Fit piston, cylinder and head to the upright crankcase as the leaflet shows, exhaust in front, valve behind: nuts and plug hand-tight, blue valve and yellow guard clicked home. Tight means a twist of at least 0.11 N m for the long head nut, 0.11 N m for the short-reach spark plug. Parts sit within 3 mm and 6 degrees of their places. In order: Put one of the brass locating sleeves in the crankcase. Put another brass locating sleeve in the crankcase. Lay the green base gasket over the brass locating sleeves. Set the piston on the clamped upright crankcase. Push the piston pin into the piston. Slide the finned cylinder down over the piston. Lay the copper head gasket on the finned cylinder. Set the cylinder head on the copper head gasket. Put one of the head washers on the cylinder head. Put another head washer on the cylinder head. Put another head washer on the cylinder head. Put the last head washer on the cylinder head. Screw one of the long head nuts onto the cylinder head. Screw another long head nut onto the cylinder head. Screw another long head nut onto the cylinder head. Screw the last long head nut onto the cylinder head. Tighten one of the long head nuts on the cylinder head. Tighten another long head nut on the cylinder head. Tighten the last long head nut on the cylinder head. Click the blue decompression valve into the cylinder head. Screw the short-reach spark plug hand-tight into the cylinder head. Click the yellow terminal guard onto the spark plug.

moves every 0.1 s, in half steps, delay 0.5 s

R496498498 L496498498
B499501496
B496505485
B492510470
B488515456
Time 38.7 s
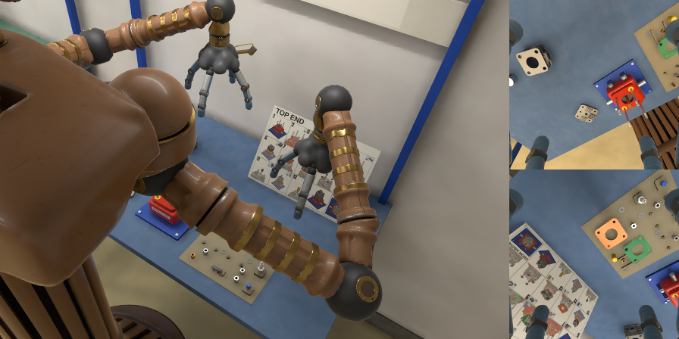C544 R556695442500600500408500539195t500390679i609500679m500609679r391500679e561667347 L485681525500600500592500461195t500610679i610500679m500390679r390500679e389651533

B485519445
R495496496 B483522436
B482524431
B482524429
B483523430
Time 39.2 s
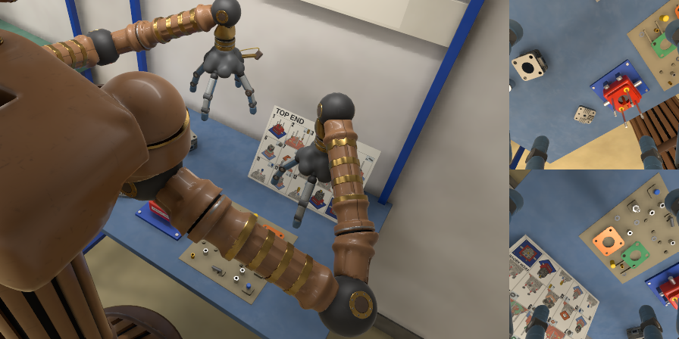C544 R556696432500600500411500545195t500390679i609500679m500609679r391500679e556667339 L490681519500600500589500455195t500610679i610500679m500390679r390500679e393651532

B484522435
B486519443
B488515454
B491511468
B495506483
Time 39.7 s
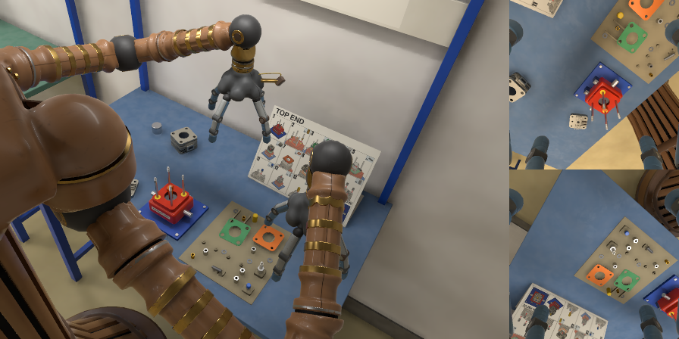C544 R546695388500600500425500566195t500390679i609500679m500609679r391500679e525667300 L504680488500600500575500434195t500610679i610500679m500390679r390500679e413651527

hold
hold
hold
hold
hold
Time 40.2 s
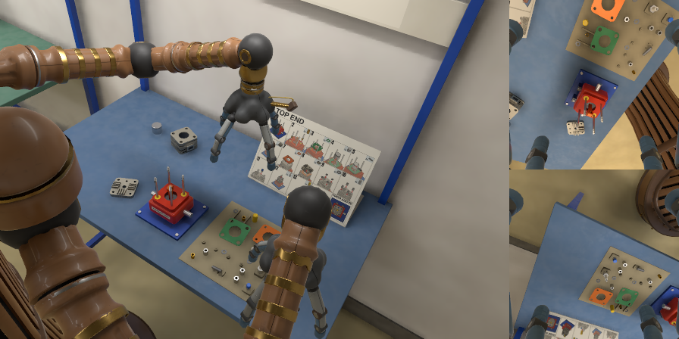C544 R533695360500600501437500578195t500390679i609500679m500609679r391500679e494667275 L510680466500600500563500422195t500610679i610500679m500390679r390500679e429651519

hold
hold
hold
hold
hold
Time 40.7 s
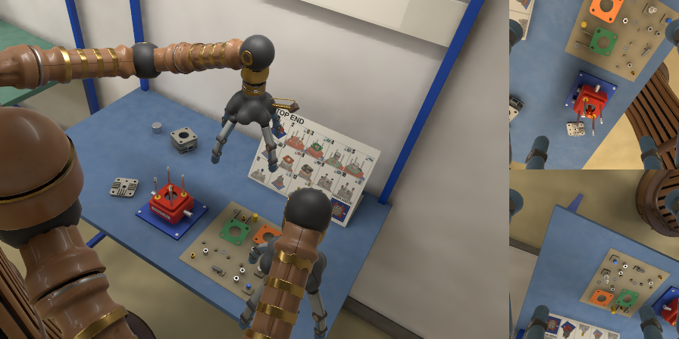C544 R534695360500600500438500578195t500390679i609500679m500609679r391500679e492667274 L510681466500600500562500422195t500610679i610500679m500390679r390500679e430651518

hold
hold
Re500496503 Le500494497
L496500501
R496500501e494494502 Le499492498
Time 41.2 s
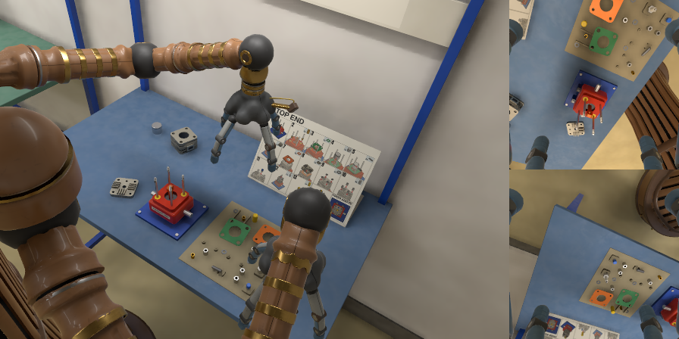C544 R533695360500600500438500578195t500390679i609500679m500609679r391500679e492667274 L510681466500600500563500422195t500610679i610500679m500390679r390500679e429651518

Re494492502 Le498490497
Re491488501 Le498486497
Re491488501 Le496488498
Re491486501 Le496484498
Re490484503 Le496484498
Re487482502 Le495482496
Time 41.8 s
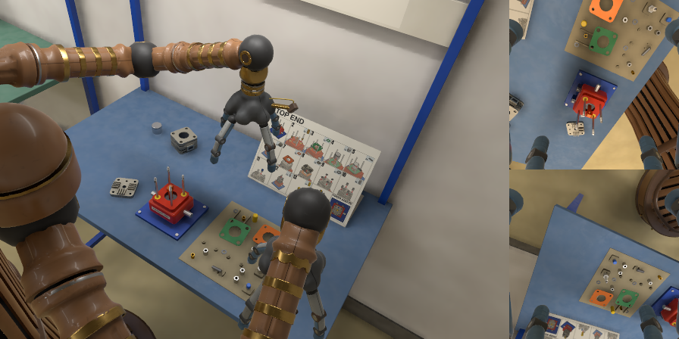C544 R533696360500600500438500578195t500390679i609500679m500609679r391500679e491666274 L510681466500600500563500422195t500610679i610500679m500390679r390500679e429651519

R497500500e487480502 Le495482496
Re487480502 Le495482496
Re488480504 Le495480496
Re488478504 Le495478496
Re488478504 Le494480495
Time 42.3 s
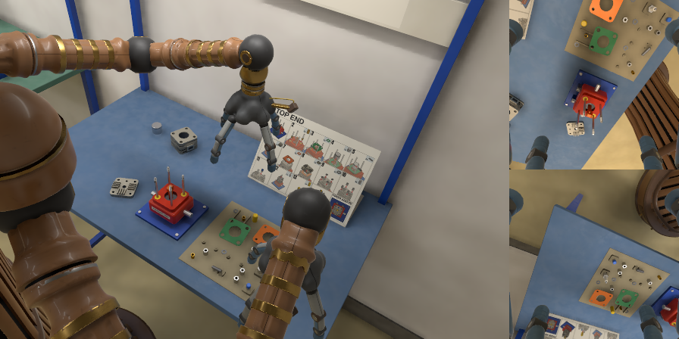C544 R533695360500600500437500578195t500390679i609500679m500609679r391500679e488662274 L510681466500600500563500422195t500610679i610500679m500390679r390500679e427647519

Re488476504 Le494480495
Re488476504 Le494478495
Re488476504 Le494478495
Re490474503 Le494478495
R496496501e491474504 Le495478494
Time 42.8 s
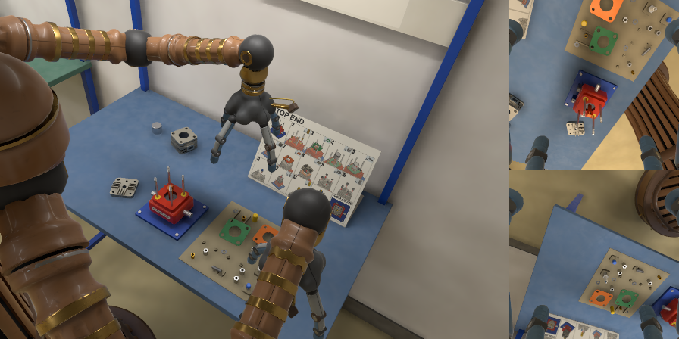C544 R533696360500600500437500578195t500390679i609500679m500609679r391500679e483657274 L510681466500600500563500422195t500610679i610500679m500390679r390500679e425641518

Re491476504 Le495478494
Re491476504 Le495478494
Re491474504 Le495476494
R497496500e491472504 Le495474494
Re492476506 Le498478494
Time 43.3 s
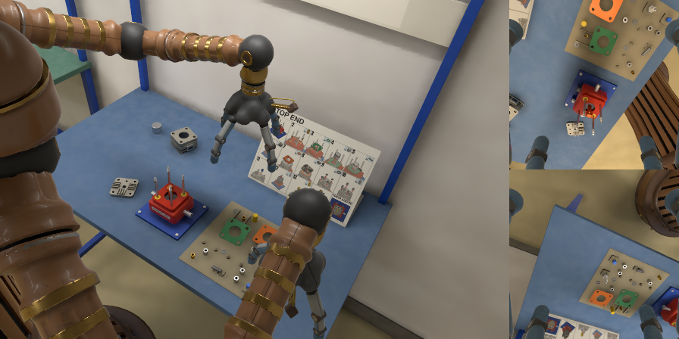C544 R533696360500600500438500578195t500390679i609500679m500609679r391500679e479650274 L510681466500600500563500422195t500610679i610500679m500390679r390500679e422636517

Re496482505 Le498482494
Re498486504 L496496501e499486496
Re501488504 Le501488494
R497496500
Re502494503 Le502494496
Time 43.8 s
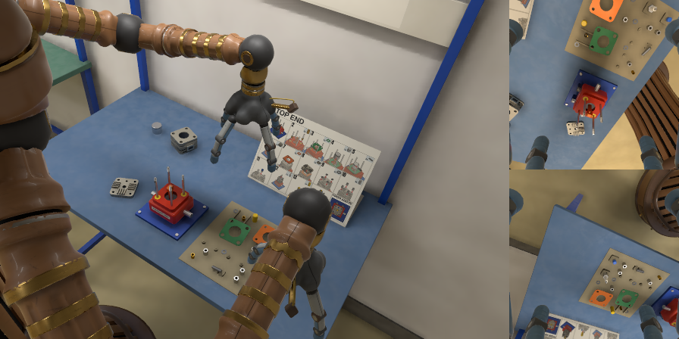C544 R533696360500600500437500578195t500390679i609500679m500609679r391500679e476643274 L510681466499600500563500422195t500610679i610500679m500390679r390500679e420630516

hold
hold
hold
hold
hold
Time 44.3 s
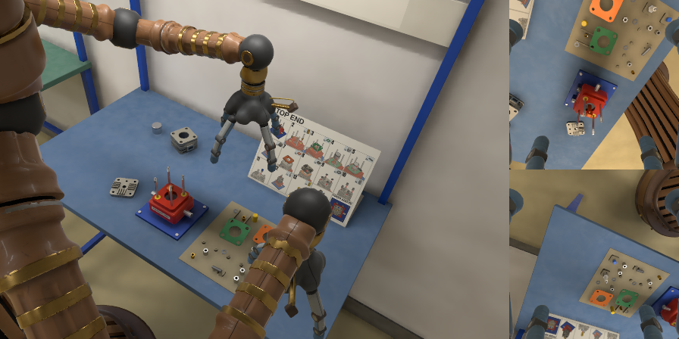C544 R533696360500600500437500578195t500390679i609500679m500609679r391500679e474639275 L510681466500600500563500422195t500610679i610500679m500390679r390500679e419627516

Li506500498r494500498
Li516500493r484500493
Li526500486r474500486
Li528500483r472500483
Li519500487r481500487
Li512500491r488500491
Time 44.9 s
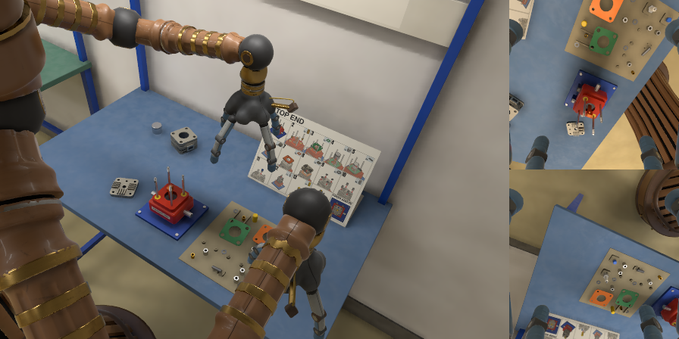C544 R533695360500600500438500578195t500390679i609500679m500609679r391500679e474639275 L510681466500600500563500422195t500610679i610500679m500390679r390500679e419626516

hold
hold
L496492498500518500500t500497500m500503500
L494486495500538500500t500492500m500509500
L491494491500560500500t500488500m500512500e507476507
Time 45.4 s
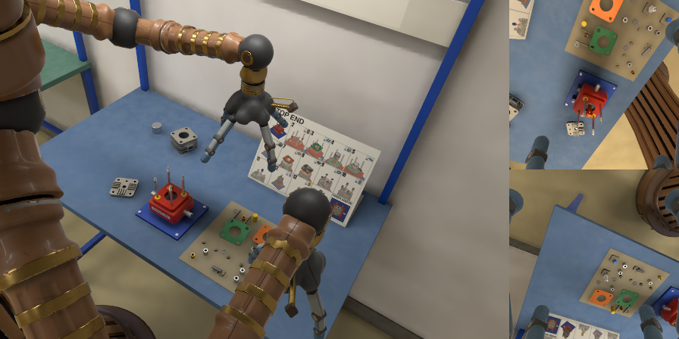C544 R533695360500600500438500578195t500390679i609500679m500609679r391500679e474639275 L510681466500600500563500422195t500610679i642500661m500390679r358500661e419626516

L490508490500578500500t500490500m500511500e507474510
L493512490500584500500t500492500m500511500e506478508
L492514489500586500500t500494500m500511500e506482505
L492512489499586498500t500495500m500511500e506482505
L490512490498586501500t500494500m500511500e506480505
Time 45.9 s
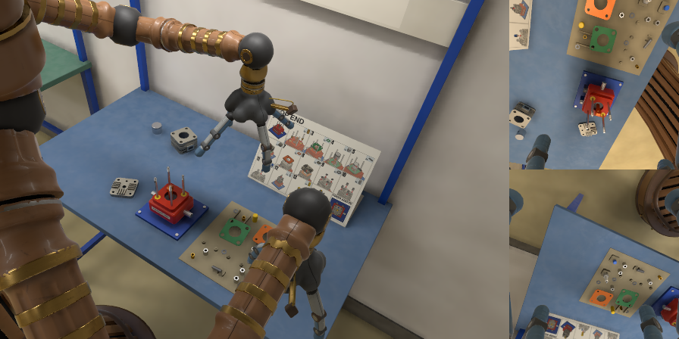C544 R533695360500600500438500578195t500390679i609500679m500609679r391500679e474639275 L510679465500600500546500411188t500604679i646500658m500397679r354500658e419625516

L490512490498586501500t500493500m500511500e508480504
L492514489499586498500t500492500m500512500e508482504
L492518489500586500500t500492500m500512500e507488500
L492522489500584500500t500492500m500512500e509486499
L492536489498584501500t500492500m500512500e508490497
